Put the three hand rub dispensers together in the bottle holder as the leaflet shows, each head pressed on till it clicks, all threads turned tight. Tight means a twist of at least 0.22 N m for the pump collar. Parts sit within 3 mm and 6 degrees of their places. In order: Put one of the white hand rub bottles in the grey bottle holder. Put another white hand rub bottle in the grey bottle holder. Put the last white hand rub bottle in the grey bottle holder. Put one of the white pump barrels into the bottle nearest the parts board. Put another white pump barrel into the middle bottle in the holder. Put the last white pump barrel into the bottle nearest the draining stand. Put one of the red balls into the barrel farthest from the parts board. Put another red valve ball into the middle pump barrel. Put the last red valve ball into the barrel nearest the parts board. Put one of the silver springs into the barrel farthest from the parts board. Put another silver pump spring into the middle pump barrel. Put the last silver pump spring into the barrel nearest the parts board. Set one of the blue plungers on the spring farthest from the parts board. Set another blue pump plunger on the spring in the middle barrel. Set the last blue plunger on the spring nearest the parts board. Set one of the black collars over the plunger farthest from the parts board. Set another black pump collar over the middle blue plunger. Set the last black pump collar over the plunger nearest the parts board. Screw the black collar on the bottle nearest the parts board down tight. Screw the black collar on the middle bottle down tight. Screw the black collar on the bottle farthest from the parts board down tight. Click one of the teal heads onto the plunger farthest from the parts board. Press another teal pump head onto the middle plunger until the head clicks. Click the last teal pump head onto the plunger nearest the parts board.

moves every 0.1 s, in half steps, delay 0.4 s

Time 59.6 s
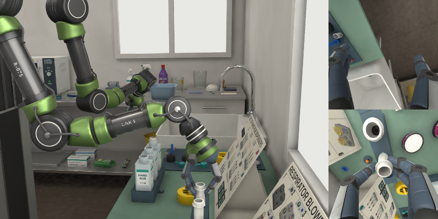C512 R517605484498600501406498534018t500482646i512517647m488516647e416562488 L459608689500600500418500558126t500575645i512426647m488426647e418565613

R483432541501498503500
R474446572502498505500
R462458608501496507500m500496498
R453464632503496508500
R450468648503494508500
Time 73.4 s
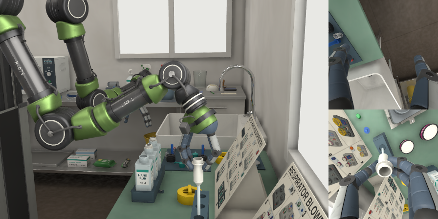C512 R514581469498600502413497549018t500482645i512517647m488517646e421560483 L459608689500600500418500558126t500575645i512426647m488426647e418565613

R444476646504472511500
R444480646504470511500
R444484646504470511500
R443486648504470511500
R443486648504470511500
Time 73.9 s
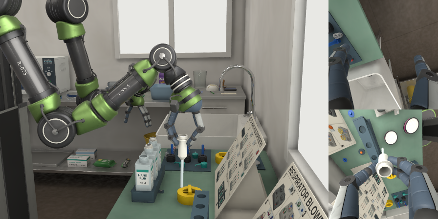C512 R505573495493600503407492535018t500482645i512517647m488517646e419561490 L458608689500600500418500558126t500575645i512426647m488426647e418565613

R443488648504472511500
R444492646502474510500
R448496643502476510500
R450498629501480507500
R458500606502488505500
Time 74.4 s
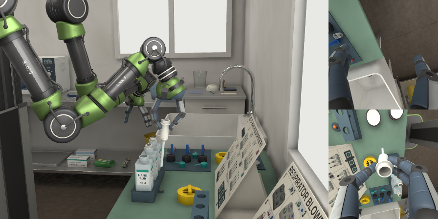C512 R493569527485599502402485513018t500482645i512517647m488517646e418561500 L459608689500600500418500558126t500575645i512426647m488426647e418565613

R468502575501492503500
R480502548
R488502525
hold
hold
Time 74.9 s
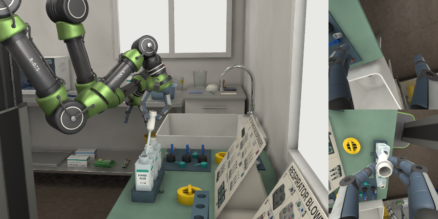C512 R483569553479598499402479499018t500482645i512517647m488517646e418558511 L459608689500600500418500558126t500575645i512426647m488426647e418565613

hold
R496510498502500501500
R494526499503500503500
R489556499
R485582500
R479596497
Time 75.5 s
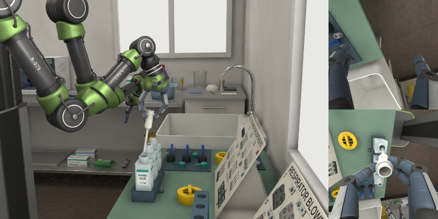C512 R481569560479598499402479497018t500482645i512517647m488517646e418557514 L459608689500600500418500558126t500575645i512426647m488426647e418565613

R478596496
R481578498
R486558498
R492534498
hold
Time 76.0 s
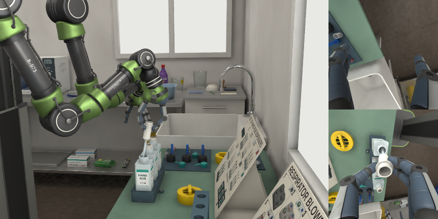C512 R479580560477597500403477497018t500482645i512517647m488517646e413560510 L459608689500600500418500558126t500575645i512426647m488426647e418565613

hold
hold
hold
R496504498
R494510499497500501500
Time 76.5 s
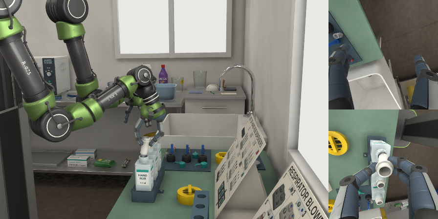C512 R476595560477597500403477497018t500482645i512517647m488517646e408562507 L459608689500600500418500558126t500575645i512426647m488426647e418565613

R494512499
R496510498
R501504498
R503502499
R501500498502500496500
R496500498502500492500m500495498
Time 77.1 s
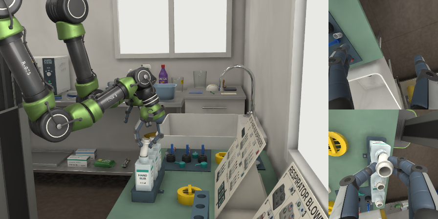C512 R476596560477597499403477497018t500482645i512517647m488517646e408562507 L459608689500600500418500558126t500575645i512426647m488426647e418565613

R490502498501500483500
R486504498502500477500
R484508497500500476500
R486512498501500478500
R489524499500500485500
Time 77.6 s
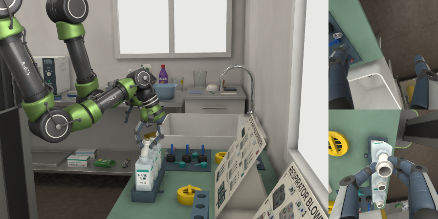C512 R476597560479598500402479497017t500482645i512517647m488517646e408563507 L459608689500600500418500558126t500575645i512426647m488426647e418565613

R495536497500500491500
R496534498
R496524498
hold
hold
